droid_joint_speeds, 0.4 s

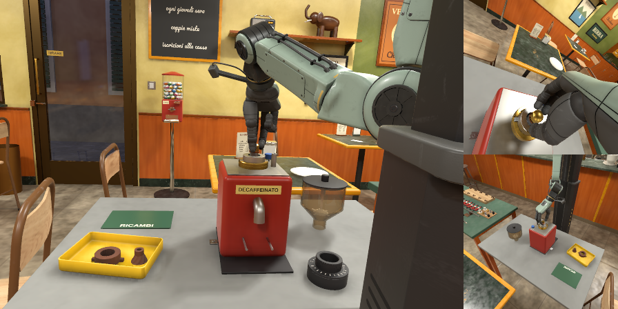R joints -43 1 114 -29 -91 47, 470 246 281, -1 -1 -100, 98 -19 0, 29, tips 19 31 149, 31 79 150, 8 78 150, -14 51 70. Torso joints 835. Camera -325 216 418, 97 11 -21, 12 -99 5

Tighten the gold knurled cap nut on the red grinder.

[0.40, -0.16, 0.17, 0.86, 0.47, -1.42, 0.73, 0.000, 0.003, 0.000, 0.002, -0.003, 0.002, 0.000, 0.002, 0.000, 0.000, -0.005, 0.015, 0.000]
